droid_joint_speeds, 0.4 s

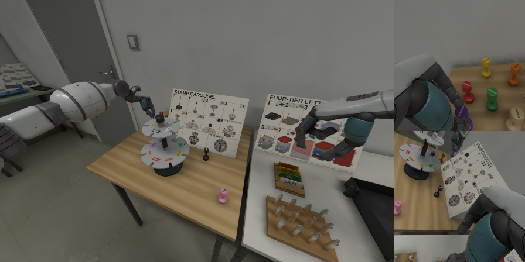R joints 134 64 -80 123 101 -65 1, 622 -160 258, 0 0 -100, 52 86 1, 23, tips 21 28 154, 23 88 155, 8 54 92. L joints 102 70 -62 76 82 -52 29, 865 607 96, 11 -32 -94, -94 -33 0, 6, tips 21 -38 152, 24 -75 154, 9 -54 83. Torso joints 291. Base. Head 22 35. Camera 257 34 498, 76 31 -57, 38 -92 0

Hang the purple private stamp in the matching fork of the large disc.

[0.00, 0.00, 0.00, 0.00, 0.00, 0.00, 0.00, 0.81, 0.000, 0.000, 0.000, 0.000, 0.000, 0.000, 0.000, 0.000, 0.000, 0.06, 0.31, 0.02, 0.56, -0.05, -0.14, 0.34, 1.00, 0.000, 0.000, 0.000, 0.000, 0.000, 0.000, 0.000, -0.003, -0.010, 0.002, 0.000, 0.000, 0.000, 0.00, 0.00]
